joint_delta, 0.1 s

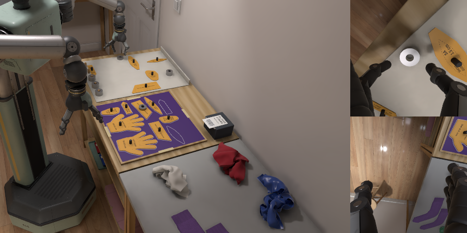R joints 138 47 -131 110 -77 29 85, 491 -301 340, -1 0 -100, 50 87 0, 126, tips 0 -75 145, 23 74 147, 0 74 147, -23 74 147. L joints 91 116 -115 86 -65 1 -122, 150 717 60, 0 0 -100, 100 -5 0, 61, tips 0 40 145, 23 -101 131, 0 -39 147, -23 -102 129. Torso joints 789. Base. Camera 1064 -1123 1197, -19 75 -63, 94 32 10

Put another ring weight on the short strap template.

R499500500500500500501500 L501497495497504500501499t500498500i500497497m500502500r500500500 B500500500
